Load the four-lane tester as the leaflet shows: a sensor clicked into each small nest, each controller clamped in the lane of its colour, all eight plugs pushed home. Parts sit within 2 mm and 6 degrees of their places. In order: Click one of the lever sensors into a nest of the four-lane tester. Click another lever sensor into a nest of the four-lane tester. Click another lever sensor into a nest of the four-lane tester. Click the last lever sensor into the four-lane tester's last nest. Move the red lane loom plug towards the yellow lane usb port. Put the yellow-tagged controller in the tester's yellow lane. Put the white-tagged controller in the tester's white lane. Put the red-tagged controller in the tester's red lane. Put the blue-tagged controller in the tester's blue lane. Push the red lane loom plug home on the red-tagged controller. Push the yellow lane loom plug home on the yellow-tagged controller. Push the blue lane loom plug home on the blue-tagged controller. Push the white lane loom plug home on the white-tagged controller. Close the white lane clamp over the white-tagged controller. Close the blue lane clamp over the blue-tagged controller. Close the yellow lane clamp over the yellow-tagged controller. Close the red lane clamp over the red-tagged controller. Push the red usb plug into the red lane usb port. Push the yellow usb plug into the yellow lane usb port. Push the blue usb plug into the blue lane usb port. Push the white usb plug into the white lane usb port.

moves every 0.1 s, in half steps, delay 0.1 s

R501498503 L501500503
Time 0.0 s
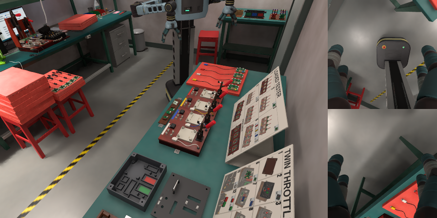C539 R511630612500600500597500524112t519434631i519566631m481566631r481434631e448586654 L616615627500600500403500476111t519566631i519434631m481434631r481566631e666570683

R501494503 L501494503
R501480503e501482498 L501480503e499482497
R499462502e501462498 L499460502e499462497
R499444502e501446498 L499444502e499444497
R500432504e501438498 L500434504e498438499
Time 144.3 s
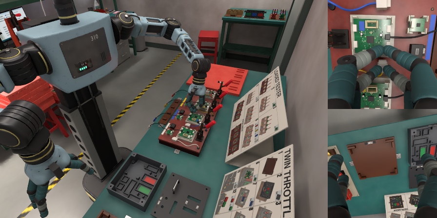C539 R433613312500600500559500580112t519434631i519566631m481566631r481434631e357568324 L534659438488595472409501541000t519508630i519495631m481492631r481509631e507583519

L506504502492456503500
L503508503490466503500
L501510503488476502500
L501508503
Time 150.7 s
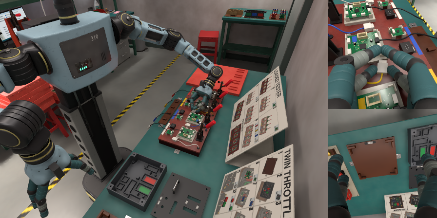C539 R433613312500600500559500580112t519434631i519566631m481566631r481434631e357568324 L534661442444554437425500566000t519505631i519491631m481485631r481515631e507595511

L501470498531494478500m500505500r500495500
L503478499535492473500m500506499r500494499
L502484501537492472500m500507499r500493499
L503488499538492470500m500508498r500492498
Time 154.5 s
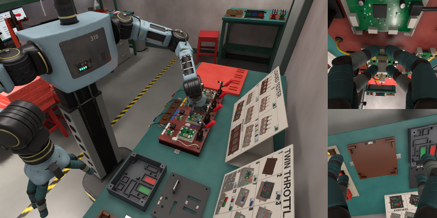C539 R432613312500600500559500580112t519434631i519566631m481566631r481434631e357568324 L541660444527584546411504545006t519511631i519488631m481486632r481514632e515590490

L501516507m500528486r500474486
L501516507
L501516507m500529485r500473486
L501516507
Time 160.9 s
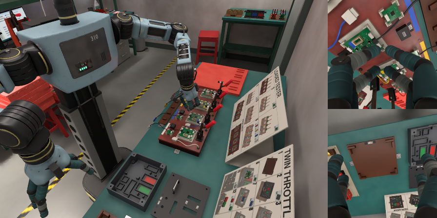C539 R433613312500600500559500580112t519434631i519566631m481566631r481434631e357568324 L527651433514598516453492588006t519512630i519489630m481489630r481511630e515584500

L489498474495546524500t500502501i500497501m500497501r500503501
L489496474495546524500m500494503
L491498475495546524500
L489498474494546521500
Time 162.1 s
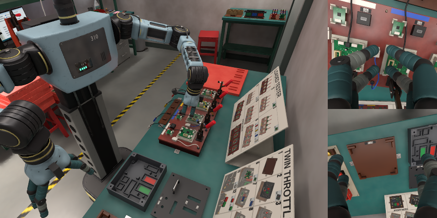C539 R433613312500600500559500580112t519434631i519566631m481566631r481434631e357568324 L522652419484598509533497594010t519513631i519487631m481487631r481513631e517585488

L490538494496520509500
L492534499
hold
L497508503500502500500
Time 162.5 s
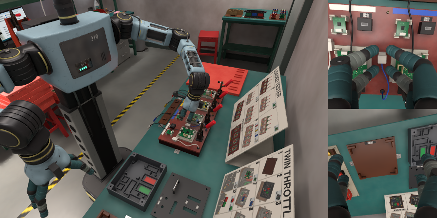C539 R433613312500600500559500580112t519434631i519566631m481566631r481434631e357568324 L521656418481598509541500591010t519513631i519487631m481487631r481513631e516588487

hold
hold
hold
L498510504
L497522503
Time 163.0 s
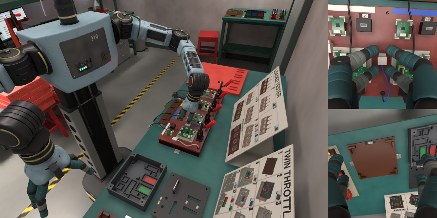C539 R433613312500600500559500580112t519434631i519566631m481566631r481434631e357568324 L521657418481598509542500591010t519513631i519487631m481487631r481513631e516588486

L494530504
L494530504
hold
hold
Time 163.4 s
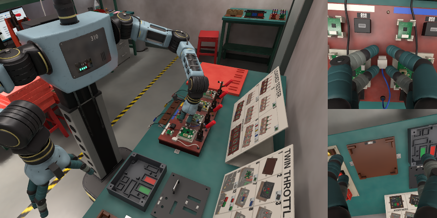C539 R433613312500600500559500580112t519434631i519566631m481566631r481434631e357568324 L520661418481598509542500591010t519513631i519487631m481487631r481513631e516590486

hold
hold
Lt500495500i500504500m500505500r500496500
hold
Lt500495500i500504500m500505500
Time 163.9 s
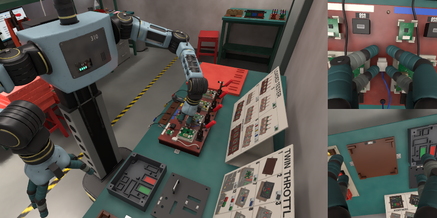C539 R433613312500600500559500580112t519434631i519566631m481566631r481434631e357568324 L520662418481598509542500591006t519511631i519488631m481489631r481512631e515590486

Lt500495500i500504500m500506499r500496500
L498502504t500496500i500504500m500506499r500496500
Lt500497500i500504500r500496500
Lt500499499i500501499m500502499r500499499
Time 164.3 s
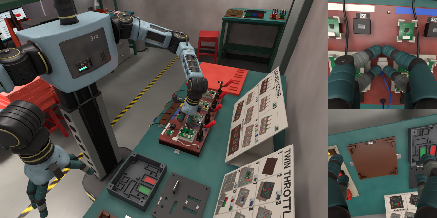C539 R432613312500600500559500580112t519434631i519566631m481566631r481434631e357568324 L520662418481598509542500591000t519506631i519492631m481492631r481509631e515590486

Lt500497499i500505498m500506498r500495498
Lt500497499
Lt500497499
Li500504498r500495498
L498500504500498500500
L498492504500492500500e503494499
L497488501499482502500e503490503
L496484500499470502500
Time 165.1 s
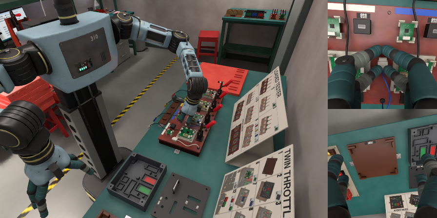C539 R433614312500600500559500580112t519434631i519566631m481566631r481434631e357568324 L520661418481598508538500592000t519505631i519493631m481493632r481509631e516589487

L496488500499460502500m500505497
L494492498501454503500
L494494498501452503500
L495496496499450502500
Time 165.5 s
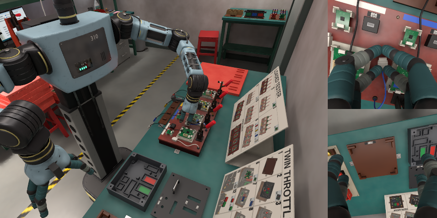C539 R433613312500600500559500580112t519434631i519566631m481566631r481434631e357568324 L519660417479598504519500598000t519505631i519493631m481492631r481509631e516589488

L497496497499450502500m500505498
L496498498499448502500
L496498498499448502500
L497498497499450502500
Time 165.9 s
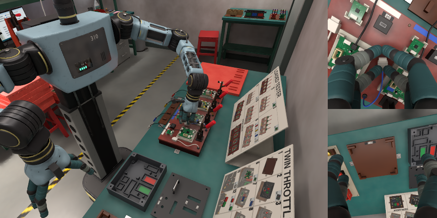C539 R433613312500600500559500580112t519434631i519566631m481566631r481434631e357568324 L519659416477597498491500600000t519505631i519493631m481492631r481509631e515589490

L499498497499450502500t500498498i500503498
L499498497497450503500
L501500498497450503500t500498499
L501500498497450503500
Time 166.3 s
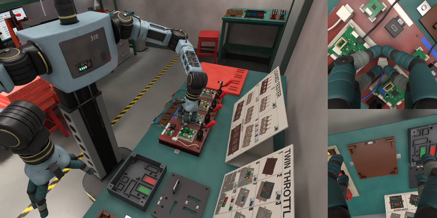C539 R433613312500600500559500580112t519434631i519566631m481566631r481434631e357568324 L519659415478597490461501592000t519505630i519492630m481492631r481509631e514590494

L501500498497450503500e499496517
L502500496497448503500t500498499
L503498497497448503500
L503498497497448503500
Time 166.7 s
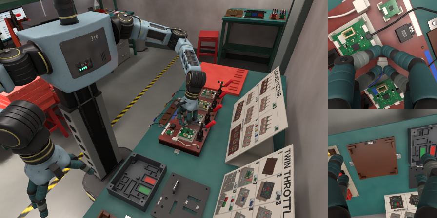C539 R433613312500600500559500580112t519434631i519566631m481566631r481434631e357568324 L519659415480597484440501580000t519505631i519492630m481492631r481509631e514590497

L504498500497450503500
L504500500495450502500
L504502500495450502500
L505500498494450504500
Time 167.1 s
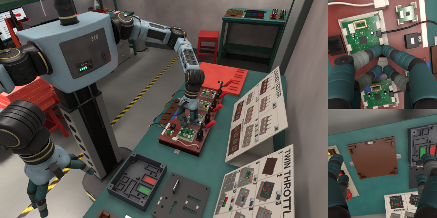C539 R433613312500600500559500580112t519434631i519566631m481566631r481434631e357568324 L520659414484596477420501560000t519505630i519492630m481492631r481509631e514590500

L507500499494450504500
L506502500494450504500
L506502500492450503500
L506504502492452503500
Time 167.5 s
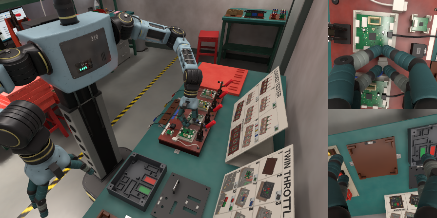C539 R433613312500600500559500580112t519434631i519566631m481566631r481434631e357568324 L522660413490595469405501532000t519505630i519492630m481492631r481509631e512590503

L504506502490460503500
L503508503490470503500
L501510503490482503500
L501506503493490501500
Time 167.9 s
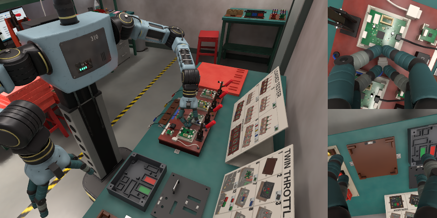C539 R433613312500600500559500580112t519434631i519566631m481566631r481434631e357568324 L522661413495593463401500514000t519505630i519492630m481492631r481509631e511591506

hold
hold
hold
hold
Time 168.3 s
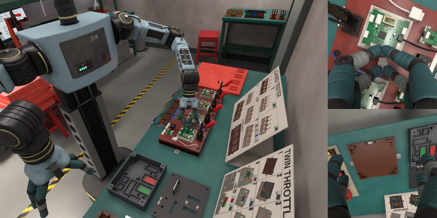C539 R433613312500600500559500580112t519434631i519566631m481566631r481434631e357568324 L523661413495592461401500512000t519505630i519492630m481492631r481509631e511591507

Lt500500499i500502499m500504498r500497498
L499500502t500506500i500496500m500497499r500502499
Lt500513501i500489501m500490500r500509500
Lt500514501i500487501m500488501r500511501
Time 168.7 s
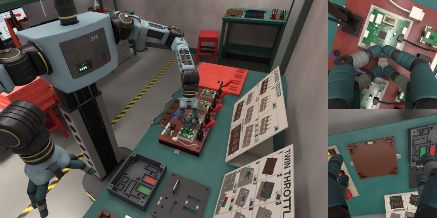C539 R433613312500600500559500580112t519434631i519566631m481566631r481434631e357568324 L523661413495592462401500512001t519509630i519491630m481492630r481510630e511591507

Li500490501m500488501r500509501
Lt500504500i500495500m500491500
Lm500497500
hold
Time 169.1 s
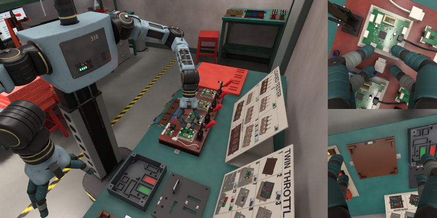C539 R433613312500600500559500580112t519434631i519566631m481566631r481434631e357568324 L523661413495592461401500512024t519520631i519480631m481479631r481520631e511591507

hold
Lm500501500
L499498502497502501500
L498496504493508501500
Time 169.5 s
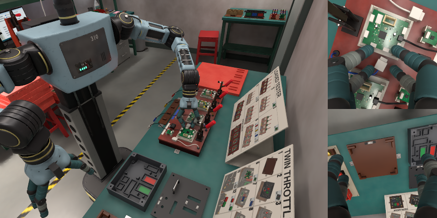C539 R433613312500600500559500580112t519434631i519566631m481566631r481434631e357568324 L523661413495592461401500512024t519520631i519480631m481479631r481520631e511591507

L500494506487516505500
L501494507480524507500
L503492508474528511500
L503490508469532511500
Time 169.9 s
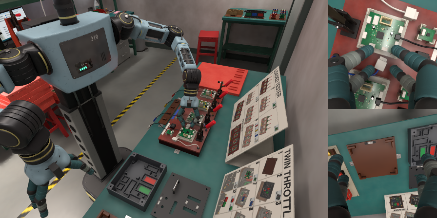C539 R433613312500600500559500580112t519434631i519566631m481566631r481434631e357568324 L523660414487588454403498523024t519520631i519480631m481480631r481520631e510591510

L504490510469534511500
L504490510468534511500
L504490510468534511500
L505490509468534511500
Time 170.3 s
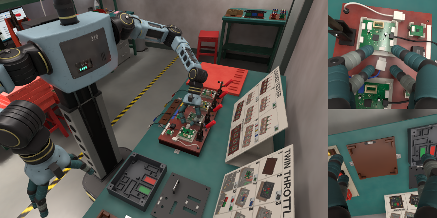C539 R433613312500600500559500580112t519434631i519566631m481566631r481434631e357568324 L523659415473578444409497541024t519520631i519480631m481480631r481520631e508592512

L506490507472530510500e498514488
L504492506477526510500e502510486
L502494505482518506500e501510487
hold
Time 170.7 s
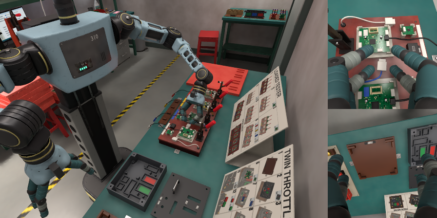C539 R433613312500600500559500580112t519434631i519566631m481566631r481434631e357568324 L524657416460568439416499554024t519520631i519480631m481480631r481520631e508593511

hold
hold
hold
hold
L496510498497502503500
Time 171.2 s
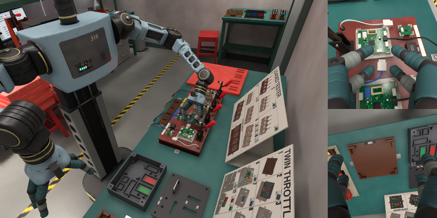C539 R433613312500600500559500580112t519434631i519566631m481566631r481434631e357568324 L524657416459567438417500556024t519520631i519480631m481480631r481520631e508594511

L495522496494502504500
L495528496
L497528497
L496520498
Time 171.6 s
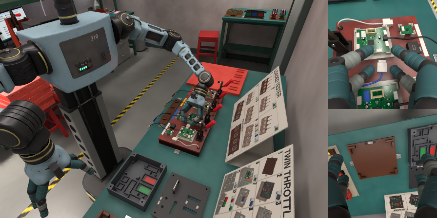C539 R433613312500600500559500580112t519434631i519566631m481566631r481434631e357568324 L523660415457565437418500557024t519520631i519480631m481480631r481520631e507596509

hold
L497504501500500500500
hold
hold
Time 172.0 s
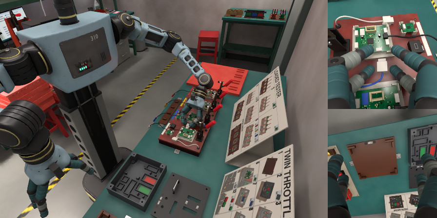C539 R433613312500600500559500580112t519434631i519566631m481566631r481434631e357568324 L523662415457564437417500556024t519520631i519480631m481480631r481520631e507597508

hold
hold
Lt500495500i500504500m500505500r500495500
Li500505500
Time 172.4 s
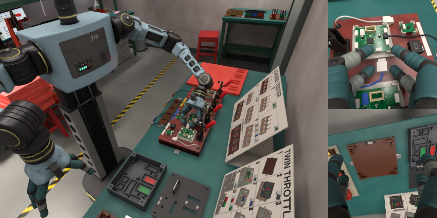C539 R433613312500600500559500580112t519434631i519566631m481566631r481434631e357568324 L523662415457564437417500556023t519520631i519480631m481480631r481520631e507597508

Lt500495500m500505500r500494500
Lt500495500i500505500m500505500r500494500
Lt500495500i500505500m500505500r500499500
Lt500495500i500505500m500501500
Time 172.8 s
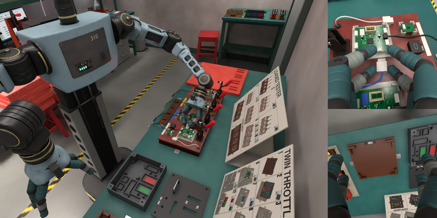C539 R432613312500600500559500580112t519434631i519566631m481566631r481434631e357568324 L523662415457564437417500556010t519513631i519486631m481484632r481516632e507597508

Lt500495500i500505500
Lt500495500i500505500m500500499
Lt500495500i500505500
Lt500495500i500505500
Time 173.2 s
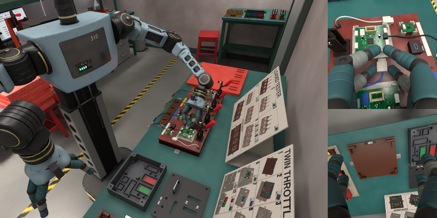C539 R433613312500600500559500580112t519434631i519566631m481566631r481434631e357568324 L523662415457564437417500556000t519508631i519491631m481484631r481516632e507597508

L499500502t500495500i500505500
Lt500494500i500506500
Li500507499
Lt500497498i500505498r500498499
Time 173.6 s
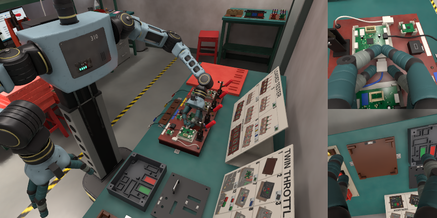C539 R433613312500600500559500580112t519434631i519566631m481566631r481434631e357568324 L523662415457564437417500556000t519504633i519492633m481483631r481516631e507597508

Lt500490494i500515492m500512496r500487495
Lt500480488i500529482m500526488r500473487
Lt500472481i500539469m500538476r500462475
Lt500470479i500542465m500540472r500459471
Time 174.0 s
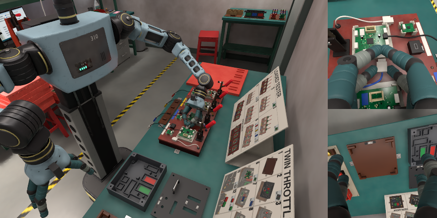C539 R433613312500600500559500580112t519434631i519566631m481566631r481434631e357568324 L523662415457564437417500556000t519503631i519493632m481486631r481514631e507597508

Lm500539473r500460472
L499492502t500474482i500539469m500537476r500462475
L499478502503500497500t500485490i500526483m500527486r500473486
L500466500512500492500t500501498i500505495m500511497r500490497
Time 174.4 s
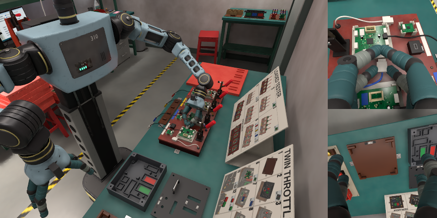C539 R433613312500600500559500580112t519434631i519566631m481566631r481434631e357568324 L523661415457565437417500556000t519503631i519493632m481486631r481514631e507597508

L500464500523502486500t500508500i500496499m500503500r500497500
L500470500532500481500m500504500
L502478501538500477500t500505501m500505500
L502484501541500474500m500507499r500494499
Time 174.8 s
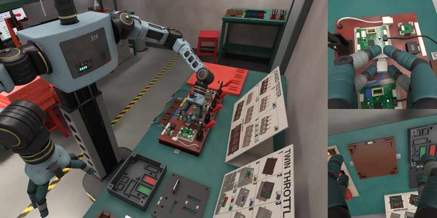C539 R433613312500600500559500580112t519434631i519566631m481566631r481434631e357568324 L523657415462575446418499557003t519510631i519490631m481485632r481515632e509593509

L502488501542500472500r500493498
L502490501542500472500m500508498r500492498
L503492499544500473500m500508498r500491498e523480455
L504494500544500473500m500509497r500490497
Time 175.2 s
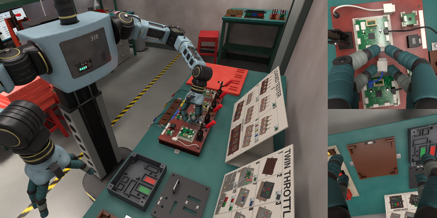C539 R433613312500600500559500580112t519434631i519566631m481566631r481434631e357568324 L524656415476591467417498556005t519511631i519489631m481485633r481515632e513589504

L504496502544500471500m500510497r500490497
L504496502544500471500m500511496r500489496
L503498503544500471500
L503498503544500473500m500512495r500488496
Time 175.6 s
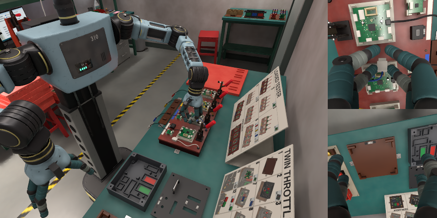C539 R433613312500600500559500580112t519434631i519566631m481566631r481434631e357568324 L525656416490599491417497556005t519511631i519489631m481485633r481515633e516587495

L503498503544500473500m500513495r500487495
L503498503544500473500m500513494
L503500503544500473500m500514494r500486494
L503500503544500471500r500485494
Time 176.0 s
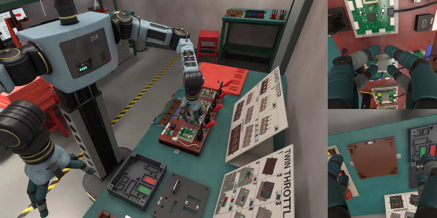C539 R433613312500600500559500580112t519434631i519566631m481566631r481434631e357568324 L526656417505599514416497555005t519511631i519489631m481486632r481515633e517587484

L502502505544500473500m500515494
L504502506542500472500m500515493r500484493
L503506508541500474500m500516493r500483493
L504510506538500477500
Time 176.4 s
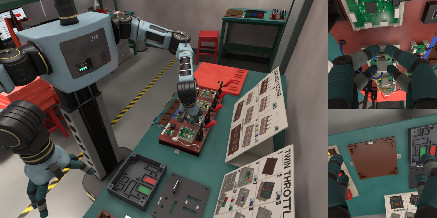C539 R433613312500600500559500580112t519434631i519566631m481566631r481434631e357568324 L528656418518592534416497554005t519511631i519489631m481486632r481514632e516587475

L502514505530502480500m500517492r500482492
L500516504521502487500m500518492
Lr500481492
Lm500519492r500481491
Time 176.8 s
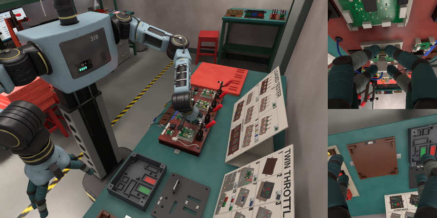C539 R432614312500600500559500580112t519434631i519566631m481566631r481434631e357568324 L528658418527583548416496554005t519511631i519489631m481486632r481514632e514589466

Lm500520491r500480491
hold
Lm500521491r500479490
hold
L501500503499494497500m500522490e499494491
L501502503500488494500r500478489
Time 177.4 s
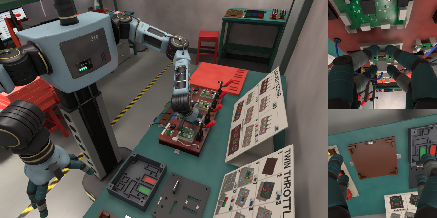C539 R432613312500600500559500580112t519434631i519566631m481566631r481434631e357568324 L528658418528582549416496554005t519511631i519489631m481486632r481514632e513589464

L501502503501484492500m500523490
L499502502502484490500m500524489r500477489
L499502502501488492500
L501506503m500525488r500476488
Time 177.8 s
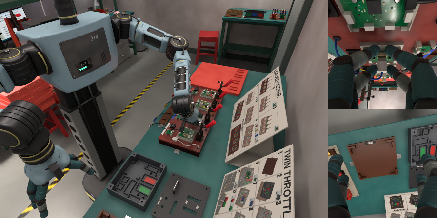C539 R433614312500600500559500580112t519434631i519566631m481566631r481434631e357568324 L528659418527581552412499548005t519511631i519489631m481486632r481514632e512589463

L501508503
L500512504m500526488
L498512504m500526487r500475487
L498514504m500527487
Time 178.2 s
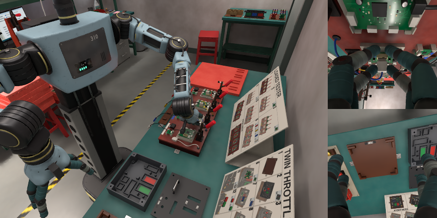C539 R432613312500600500559500580112t519434631i519566631m481566631r481434631e357568324 L529660419528580553411501545005t519511631i519489631m481486632r481514632e512590462

L500514504r500474487
L502514505m500528486r500474486
L503516508
L503516508m500529485r500473486
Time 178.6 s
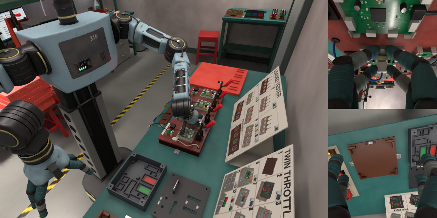C539 R432614312500600500559500580112t519434631i519566631m481566631r481434631e357568324 L528661418528580553411501545005t519511631i519489631m481486632r481513632e511590461

L503516508r500473486
L501516507m500530485
L502512505r500472486
Lm500531484r500472485
